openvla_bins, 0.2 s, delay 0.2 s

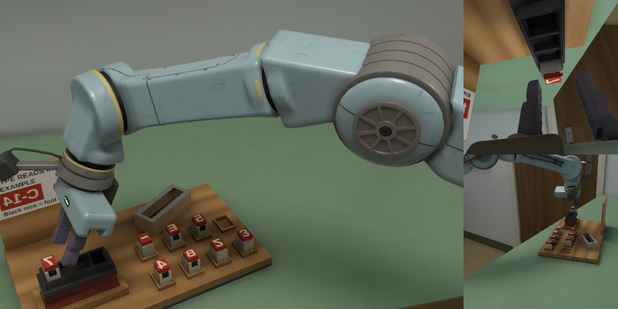R -219 106 710, -39 86 32, 50 49 -72, 34. Base. Camera 1397, 0 -84 -55

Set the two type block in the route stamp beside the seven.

163 121 140 144 144 103 121 128 128 128
